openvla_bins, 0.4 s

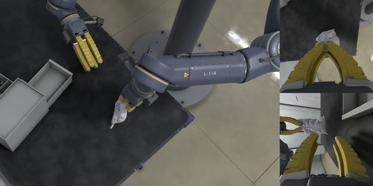R -152 -90 1201, 45 89 1, -30 14 94, 51. L -26 26 1068, -24 31 92, 73 -56 39, 0. Camera 1115, 12 -44 -89

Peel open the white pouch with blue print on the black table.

128 128 128 128 128 128 116 103 100 130 107 144 118 0
